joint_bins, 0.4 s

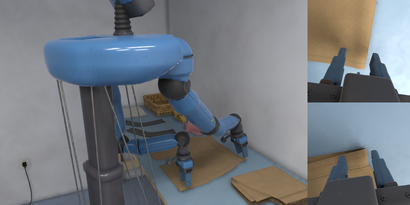R joints -11 42 41 -10 -69 35, 712 -130 49, 27 -11 -96, -36 -93 0, 46. L joints -56 -1 106 0 -101 35, 279 -81 39, 3 -5 -100, -36 -93 4, 46. Torso joints 737. Base. Camera -596 -883 788, 63 73 -28, 75 -66 -5

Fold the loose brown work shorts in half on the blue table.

128 134 103 127 146 131 125 126 125 121 125 135 130 125 128 128 128 128
